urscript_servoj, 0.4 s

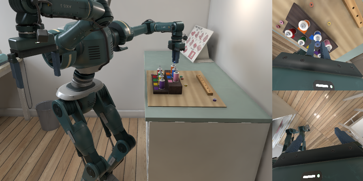R joints 122 -11 84 94 57 98 92, 340 -486 338, 0 0 -100, 0 -100 0, 110. L joints 65 94 -56 118 -84 97 -90, 330 429 171, 1 0 -100, 90 -43 1, 19. Torso joints 373. Base. Camera 934 -822 568, -54 74 -40, 81 59 0
servoj([2.1308, -0.1859, 1.4741, 1.6437, 1.0009, 1.7118, 1.6143]) # right
rq_move(0) # right
servoj([1.1418, 1.6369, -0.9857, 2.0642, -1.4700, 1.6888, -1.5773]) # left
rq_move(210) # left
set_torso([0.373])
set_base([0.000, 0.000, 0.0000])

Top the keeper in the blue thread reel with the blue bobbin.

servoj([1.1309, 1.6395, -0.9954, 2.0649, -1.4763, 1.6697, -1.5799]) # left
rq_move(224) # left
set_base([0.000, 0.000, 0.0001])
